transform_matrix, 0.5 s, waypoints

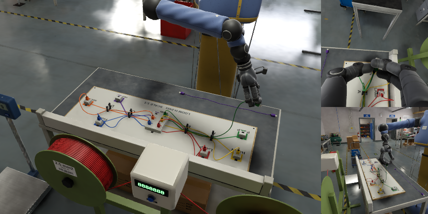R 910 104 356, 21 44 -87, 96 -27 10, 0, tips 0 -14 161, 15 0 157, -15 16 162. Base. Camera 1975 -197 1184, -76 -10 -64, -13 99 0
matrix: 0.193 0.958 0.213 0.910 0.858 -0.270 0.437 0.104 0.476 0.098 -0.874 0.356; gripper: 0.000; thumb: 0.000 -0.014 0.161; index: 0.015 0.000 0.157; middle: -0.015 0.016 0.162
base: 0.000 0.000 0.000

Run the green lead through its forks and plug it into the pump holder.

matrix: 0.025 0.978 0.206 0.892 0.928 -0.099 0.358 0.111 0.371 0.182 -0.910 0.332; thumb: 0.000 -0.006 0.157; index: 0.015 0.000 0.156; middle: -0.015 0.000 0.152
